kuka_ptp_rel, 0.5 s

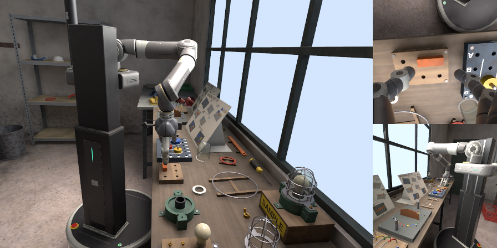R joints 67 84 -67 111 -63 -81 4, -168 -428 88, 4 -1 -100, 93 37 3, 75, tips 0 -50 176, 30 124 158, 0 48 178, -30 124 157. Torso joints 918. Base. Camera -965 -794 531, 89 32 -32, 35 -93 6

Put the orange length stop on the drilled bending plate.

PTP_REL {A1 1.78, A2 5.81, A3 2.17, A4 -4.45, A5 3.31, A6 0.92, A7 -5.52}
GRIP(74.4)
SET_torso({t1 9.7})
